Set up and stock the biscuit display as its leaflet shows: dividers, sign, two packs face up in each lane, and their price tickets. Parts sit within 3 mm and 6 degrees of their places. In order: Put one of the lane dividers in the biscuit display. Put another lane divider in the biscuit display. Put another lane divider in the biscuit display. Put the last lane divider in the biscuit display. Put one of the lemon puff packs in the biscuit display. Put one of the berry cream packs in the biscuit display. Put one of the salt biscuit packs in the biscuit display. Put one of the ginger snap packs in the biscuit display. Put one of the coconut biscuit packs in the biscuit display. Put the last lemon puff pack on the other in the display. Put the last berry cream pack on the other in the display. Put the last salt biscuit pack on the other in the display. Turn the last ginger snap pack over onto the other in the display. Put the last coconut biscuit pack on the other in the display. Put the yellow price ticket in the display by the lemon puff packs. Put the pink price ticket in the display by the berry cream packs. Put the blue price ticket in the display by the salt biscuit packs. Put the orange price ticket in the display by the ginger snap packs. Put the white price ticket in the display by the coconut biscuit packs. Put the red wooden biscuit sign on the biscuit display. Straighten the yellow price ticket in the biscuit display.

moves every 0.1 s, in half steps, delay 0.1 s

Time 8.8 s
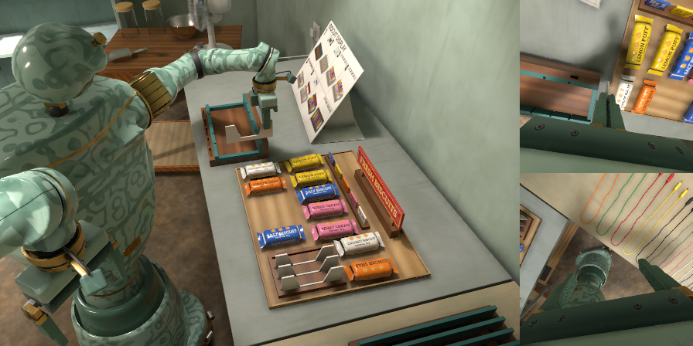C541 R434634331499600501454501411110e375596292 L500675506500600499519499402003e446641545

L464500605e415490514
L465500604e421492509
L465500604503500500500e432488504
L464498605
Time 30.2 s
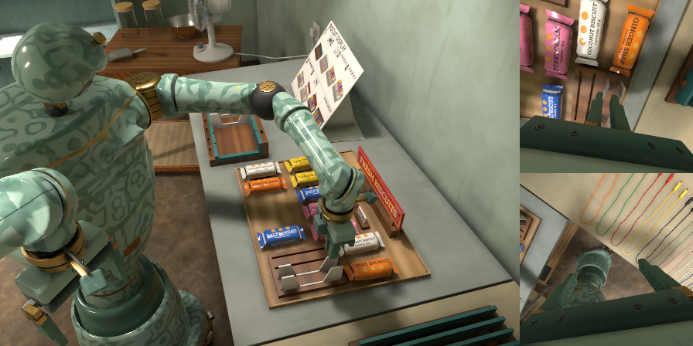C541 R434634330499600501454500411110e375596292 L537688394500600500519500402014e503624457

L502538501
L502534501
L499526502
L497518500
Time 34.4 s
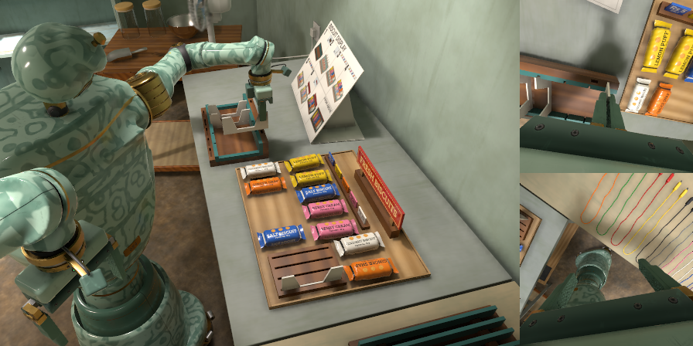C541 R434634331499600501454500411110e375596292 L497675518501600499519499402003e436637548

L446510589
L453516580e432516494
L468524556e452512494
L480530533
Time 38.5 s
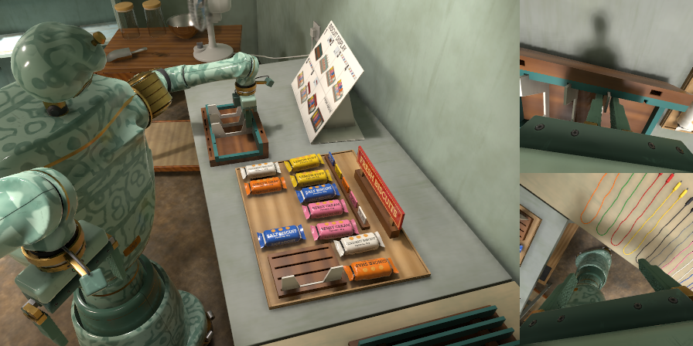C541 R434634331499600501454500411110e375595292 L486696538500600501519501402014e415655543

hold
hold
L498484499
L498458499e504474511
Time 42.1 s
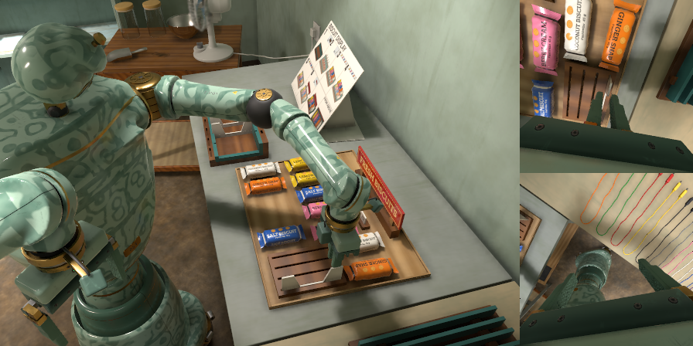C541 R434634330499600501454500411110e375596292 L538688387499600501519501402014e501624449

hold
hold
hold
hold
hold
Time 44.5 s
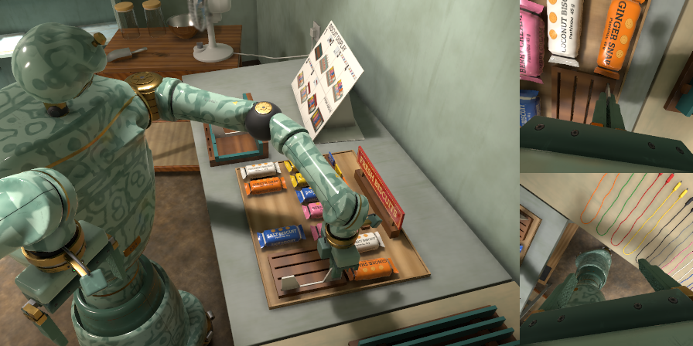C541 R434634330499600501454500411110e375596292 L539698386500600501519501402003e500630446

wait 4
L497500500
hold
hold
hold
L499470502
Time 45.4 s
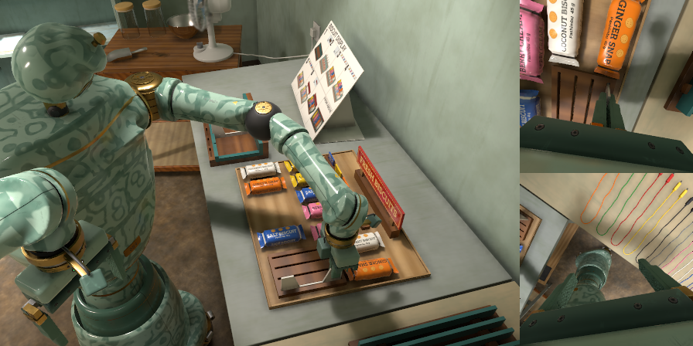C541 R434634330499600501454500411110e375596292 L539698386500600501519501402003e500630446

L498438503
L496414512
L492408527e507438538
L486424559e512442574
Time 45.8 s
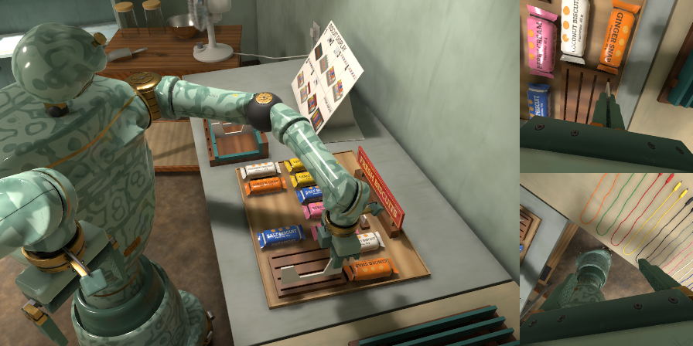C541 R434634330499600501454500411110e375596292 L539687387501600501519501402003e501624449

L480452587
L477476605
L474492608
L473498610
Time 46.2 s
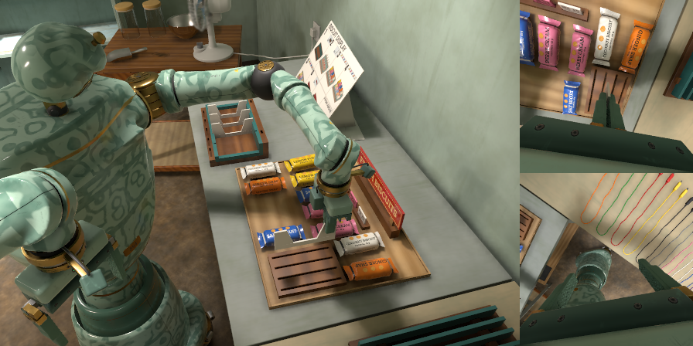C541 R434634331499600501454500411110e375596292 L535675404501600501519500402003e504615469

L474498608
L474500608
L473500610
L473502610
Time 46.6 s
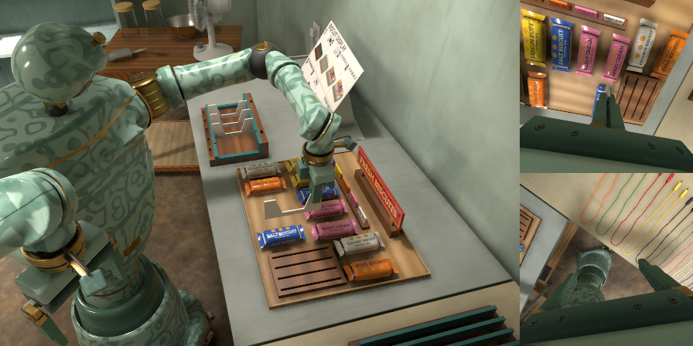C541 R434634330499600501454501411110e375596292 L530675427501600501519500402003e500614493

L473500610
L470500607500500500500
L467500608
L465500606
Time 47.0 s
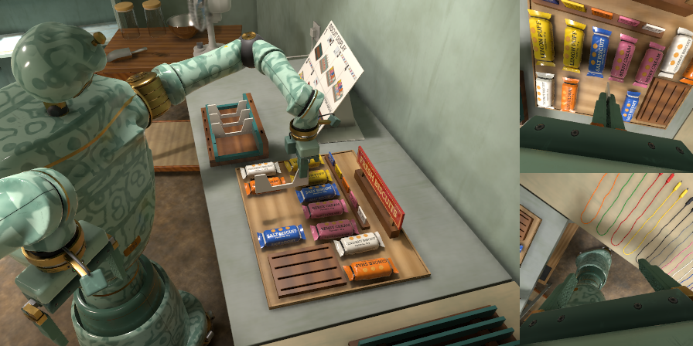C541 R434634330499600501454501411110e375596292 L524675450501600500519500402003e490617515

L464500605
L462500604
L458500606
L455500604
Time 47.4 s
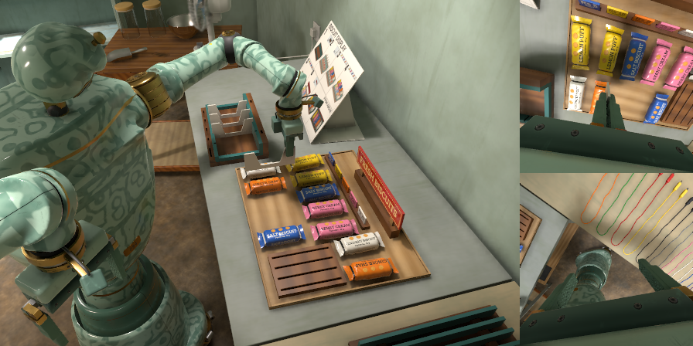C541 R434634330499600501454501411110e375596292 L516675473501600500519500402003e474623533

L450502600
L446502599e402542541
L444500598e400544533
L444500595e399538525
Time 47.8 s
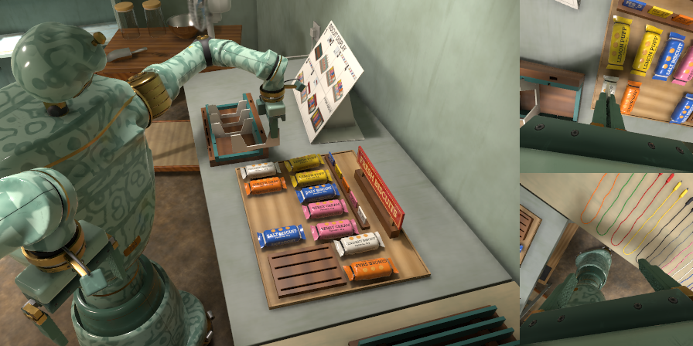C541 R434634331499600501454500411110e375596292 L505675495501600500519500402003e453631545

L442502594e398536516
L443510590e405534507
L450518580e414530501
L464526558e438528496
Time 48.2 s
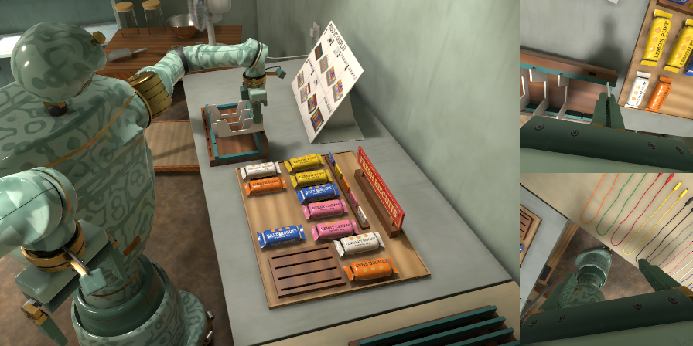C541 R434634331499600501454500411110e375595292 L493676515501600499519499402003e431640548

L480528533e465528494
L492518514e485514496
L496506505
hold
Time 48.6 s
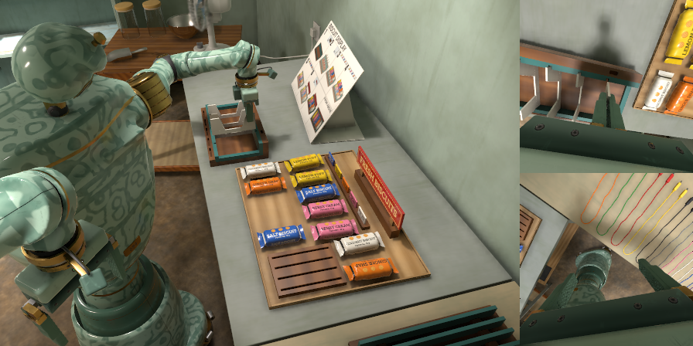C541 R434634331499600501454500411110e375595292 L488681523500600500519500402003e422645547

hold
L500500500
L502504501
L503506502502500501500
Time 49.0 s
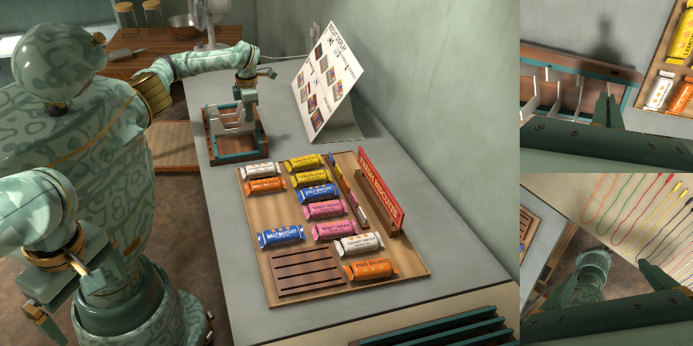C541 R434634331499600501454500411110e375596292 L488681523500600500519500402003e422645547

L502508501
L500508500
L500510500
L500510500
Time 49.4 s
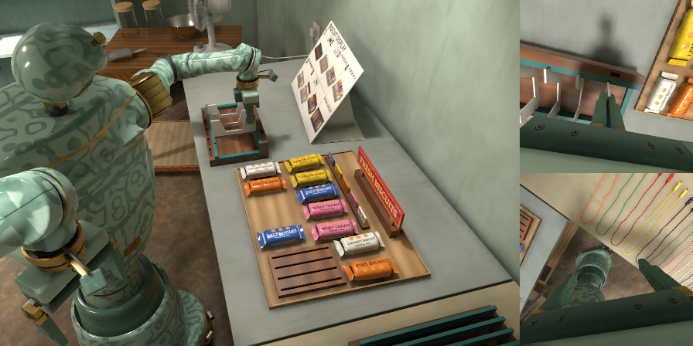C541 R434634331499600501454500411110e375596292 L488683523499600501519501402003e423646547

L500510500
L500510500
L500512500
L500510500e501514496
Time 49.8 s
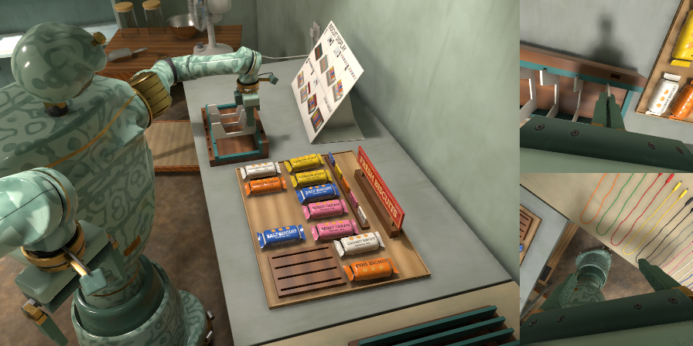C541 R434634331499600501454500411110e375596292 L488686523499600501519501402003e422647547

L500510500
L502510501
L502510501
L500510500
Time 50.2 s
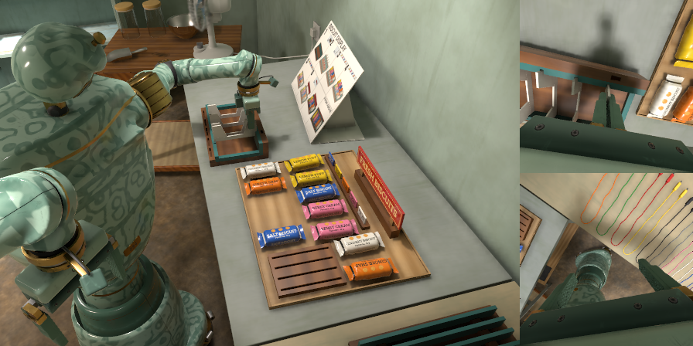C541 R434634331499600501454500411110e375596292 L489688523499600501519501402003e422650546

L498510499
L500510500
L500510500
L499510502
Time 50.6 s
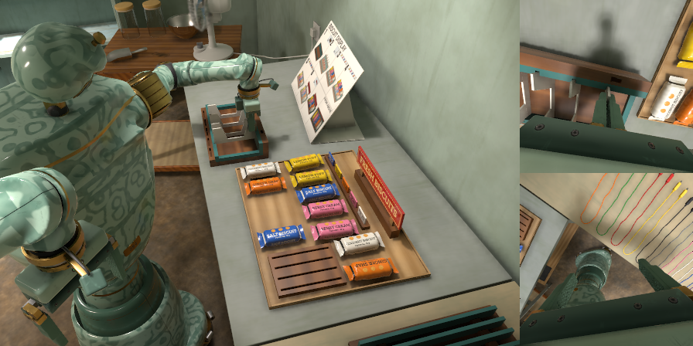C541 R434634331499600501454500411110e375596292 L489691523499600501519501402003e422651545

L499510502
L498512499e499514494
L498512499e499514494
L500510500e501510496
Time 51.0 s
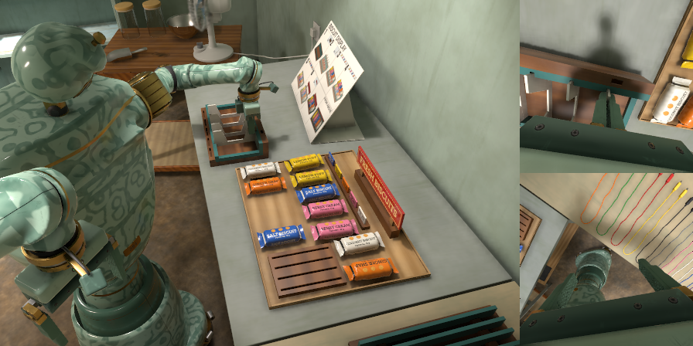C541 R434634331499600501454500411110e375595292 L489694523499600501519501402003e422653545

L500510500
L500510500
L500508500
hold
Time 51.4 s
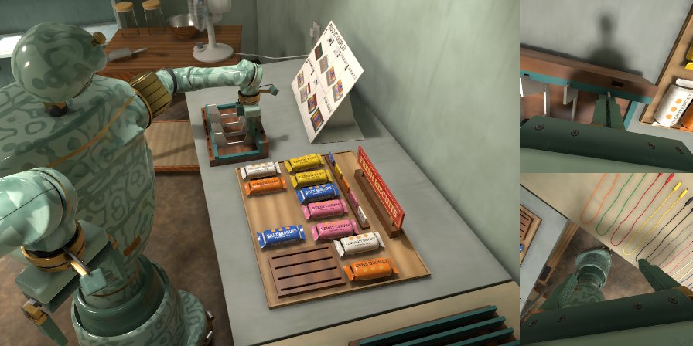C541 R434634331499600501454500411110e375596292 L489696523499600501519501402003e421655544

hold
hold
L500500500
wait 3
L500500500500500500540
L500500500500500500540
L500500500500500500531
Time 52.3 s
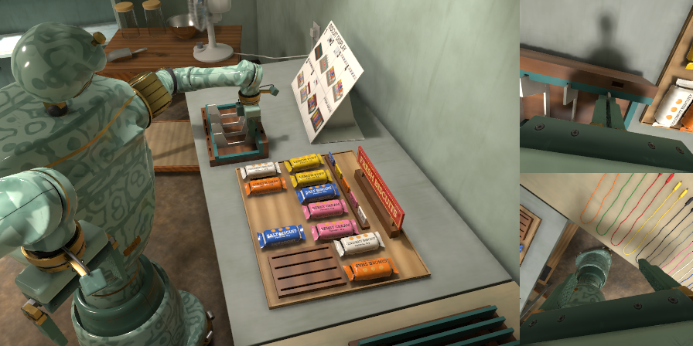C541 R434634331499600501454500411110e375595292 L489696523499600501519501402018e421655544

hold
hold
hold
L500490500
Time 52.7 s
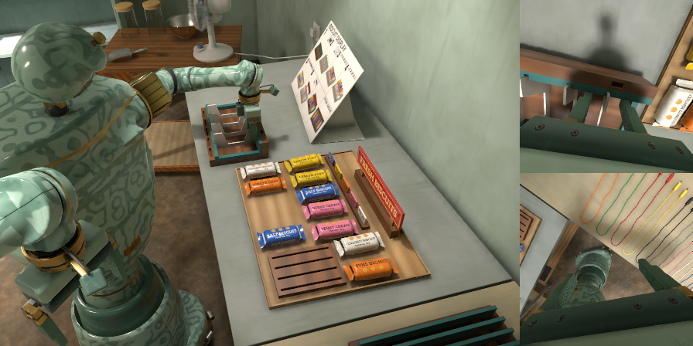C541 R434634331499600501454500411110e375595292 L489696523499600501519501402049e422655544

L497466500
L504446495e515462514
L523436482500498500500e541452516
L546442469500496500500e568448513
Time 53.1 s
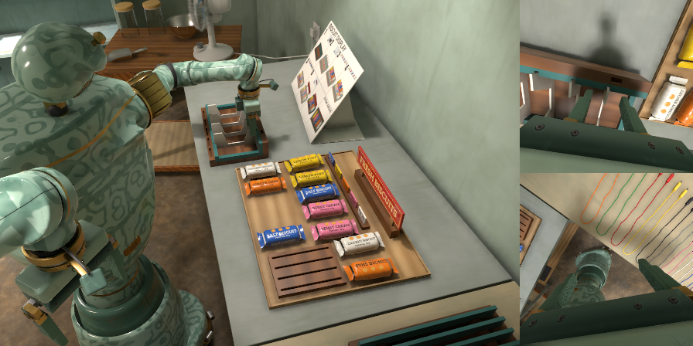C541 R434634331499600501454500411110e375595292 L489689523499600501519501402049e423650546

L568470453500496500500e586460505
L580496443497496500500e596468495
L584510441498494499500e597466487
L583516442500494497500e592466481
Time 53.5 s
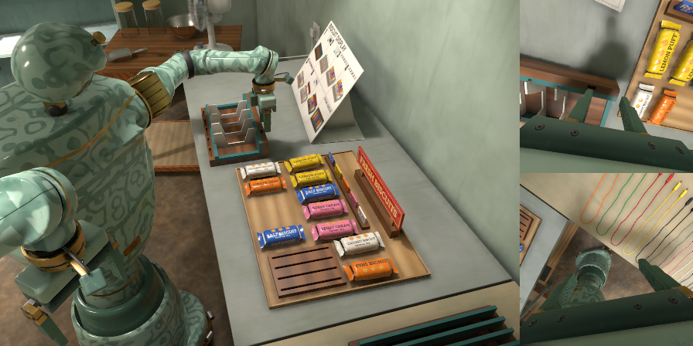C541 R434634330499600501454500411110e375595292 L503682513499600501522501402049e440641547

L586516442500494497500e593460472
L582518444498494499500
L578524449500496497500
L565530456498496496500
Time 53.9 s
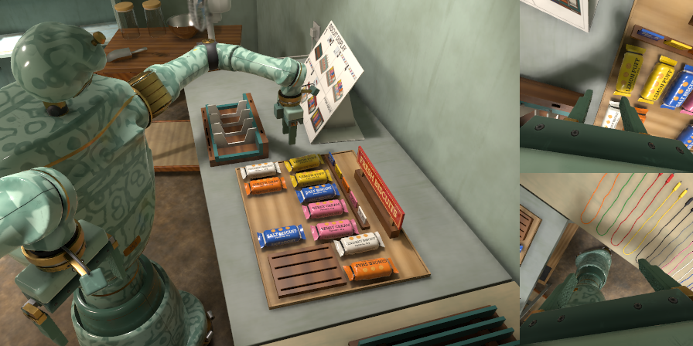C541 R434634331499600501454500411110e375595292 L521686501499600501527501404049e461631541

L544532471
L524526485
L509514494
hold
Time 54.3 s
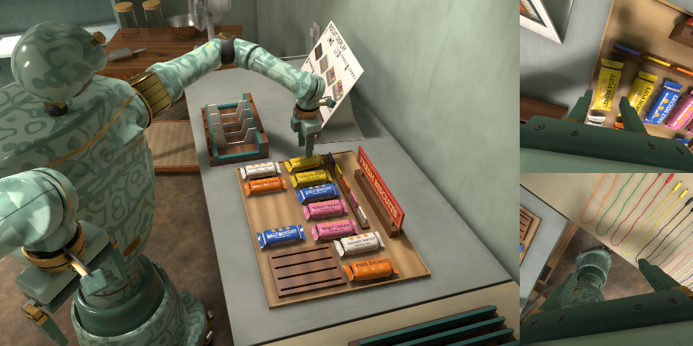C541 R434634330499600501454500411110e375595292 L531692494499600500528500404049e473624534

hold
L496518502501500498507
L494536501501502498500
L496542502
